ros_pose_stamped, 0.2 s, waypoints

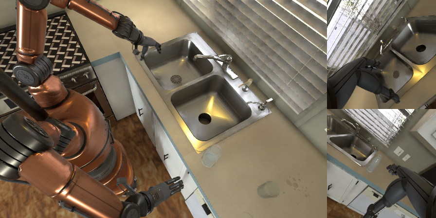R 286 -478 237, 13 21 -97, 99 -13 11, 81, tips 13 -31 89, 18 110 89, 3 110 91, -11 111 88. L 526 73 277, 0 0 -100, -100 0 0, 81, tips 13 10 103, 18 -89 104, 3 -89 105, -11 -90 102. Camera 240 -579 983, 24 44 -87, 88 -48 0
right_pose: {position: {x: 0.2856, y: -0.4777, z: 0.2370}, orientation: {x: -0.743, y: -0.658, z: -0.119, w: 0.033}}
right_gripper: {position: 0.0806}
right_thumb: {thumb_x: 0.0126, thumb_y: -0.0314, thumb_z: 0.0889}
right_index: {index_x: 0.0177, index_y: 0.1103, index_z: 0.0895}
right_middle: {middle_x: 0.0031, middle_y: 0.1103, middle_z: 0.0908}
right_ring: {ring_x: -0.0107, ring_y: 0.1112, ring_z: 0.0879}
left_pose: {position: {x: 0.5265, y: 0.0735, z: 0.2773}, orientation: {x: 0.707, y: -0.707, z: 0.000, w: 0.000}}
left_gripper: {position: 0.0806}
left_thumb: {thumb_x: 0.0126, thumb_y: 0.0103, thumb_z: 0.1033}
left_index: {index_x: 0.0178, index_y: -0.0890, index_z: 0.1043}
left_middle: {middle_x: 0.0033, middle_y: -0.0895, middle_z: 0.1053}
left_ring: {ring_x: -0.0106, ring_y: -0.0901, ring_z: 0.1021}

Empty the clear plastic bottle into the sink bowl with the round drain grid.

right_pose: {position: {x: 0.3230, y: -0.4836, z: 0.2128}, orientation: {x: -0.768, y: -0.593, z: -0.236, w: 0.060}}
right_thumb: {thumb_x: 0.0131, thumb_y: -0.0308, thumb_z: 0.0889}
right_middle: {middle_x: 0.0032, middle_y: 0.1103, middle_z: 0.0907}
right_ring: {ring_x: -0.0106, ring_y: 0.1114, ring_z: 0.0878}
left_pose: {position: {x: 0.5267, y: 0.0733, z: 0.2849}, orientation: {x: 0.707, y: -0.707, z: 0.000, w: 0.000}}
